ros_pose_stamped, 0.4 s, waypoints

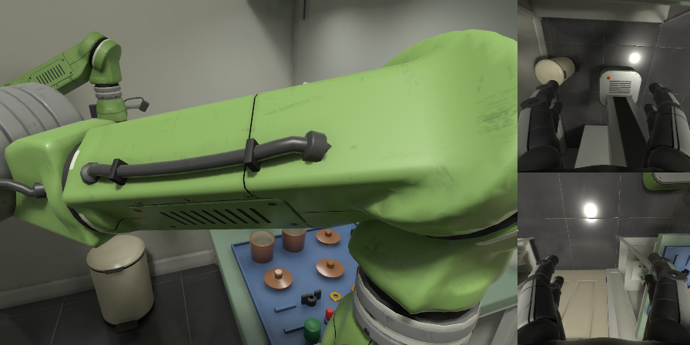R 556 -592 166, 0 0 -100, 0 100 0, 126, tips 18 -74 147, 18 74 147, -18 74 147, -18 -74 147. L 344 180 167, 0 0 -100, 0 -100 0, 126, tips 18 74 147, 18 -74 147, -18 -74 147, -18 74 147. Base. Camera 435 -689 465, 30 86 -41, 95 -33 -1
right_pose: {position: {x: 0.5558, y: -0.5924, z: 0.1661}, orientation: {x: 0.000, y: -1.000, z: -0.001, w: 0.000}}
right_gripper: {position: 0.1261}
right_thumb: {thumb_x: 0.0184, thumb_y: -0.0738, thumb_z: 0.1467}
right_index: {index_x: 0.0184, index_y: 0.0736, index_z: 0.1467}
right_middle: {middle_x: -0.0184, middle_y: 0.0736, middle_z: 0.1467}
right_ring: {ring_x: -0.0184, ring_y: -0.0736, ring_z: 0.1467}
left_pose: {position: {x: 0.3435, y: 0.1803, z: 0.1674}, orientation: {x: -1.000, y: 0.000, z: 0.000, w: 0.000}}
left_gripper: {position: 0.1261}
left_thumb: {thumb_x: 0.0184, thumb_y: 0.0740, thumb_z: 0.1466}
left_index: {index_x: 0.0184, index_y: -0.0741, index_z: 0.1465}
left_middle: {middle_x: -0.0184, middle_y: -0.0741, middle_z: 0.1465}
left_ring: {ring_x: -0.0184, ring_y: 0.0741, ring_z: 0.1465}
base: {forward: 0.0000, left: 0.0000, turn_left: 0.000}

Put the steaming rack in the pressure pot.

right_pose: {position: {x: 0.5558, y: -0.5923, z: 0.1657}, orientation: {x: 0.000, y: -1.000, z: -0.001, w: 0.000}}
left_pose: {position: {x: 0.3585, y: 0.1840, z: 0.1680}, orientation: {x: -1.000, y: -0.004, z: 0.001, w: 0.001}}
left_gripper: {position: 0.1122}
left_thumb: {thumb_x: 0.0184, thumb_y: 0.0617, thumb_z: 0.1466}
left_index: {index_x: 0.0184, index_y: -0.0618, index_z: 0.1466}
left_middle: {middle_x: -0.0184, middle_y: -0.0618, middle_z: 0.1466}
left_ring: {ring_x: -0.0184, ring_y: 0.0618, ring_z: 0.1466}
